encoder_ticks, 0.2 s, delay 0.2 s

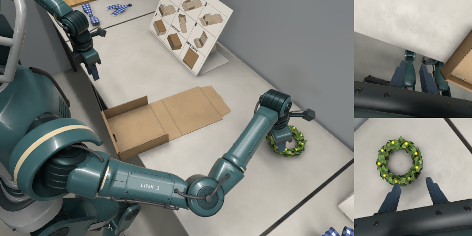R joints 62 52 -40 69 -130 91 41, 583 -501 929, 28 -21 -94, -61 -79 -1, 55. L joints 134 37 -126 131 -66 65 72, 321 138 969, 0 0 -100, -9 -100 0, 30. Torso joints 354. Base. Camera 44 -563 1616, 43 41 -80, 70 -72 1
2748,2639,1587,2828,566,3084,2513,55,3569,2468,615,3535,1294,2782,2867,30,354,0,0,2048

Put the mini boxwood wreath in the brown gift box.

2864,2543,1559,2543,502,3050,2491,55,3569,2468,615,3535,1295,2782,2866,30,354,0,0,2048
